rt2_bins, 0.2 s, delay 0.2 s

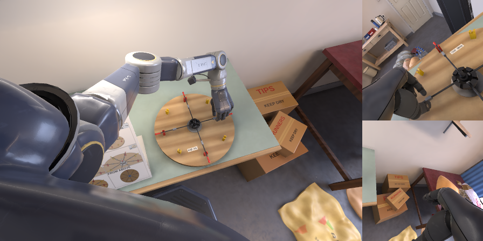R 363 -402 1252, 0 0 -100, 100 0 0, 96, tips 15 -12 123, 21 106 124, 4 106 125, -13 107 122, -28 104 102. L 494 48 840, -3 -4 -100, 72 69 -5, 4, tips 15 -33 125, 15 -61 126, 7 -44 74, -10 -41 66, -22 -39 59. Base. Head 25 62. Camera 92 25 1505, 42 20 -88, 42 -91 0

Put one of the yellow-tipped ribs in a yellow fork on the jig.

0 128 128 128 128 128 128 0 128 128 128 128 128 128 128 128 128 128 128 128 128 128 128 114 158 141 128 128 108 246 128 128 128 128 128 128 128 128 128 128 128 128 128 128 128 128 128 128 128 128
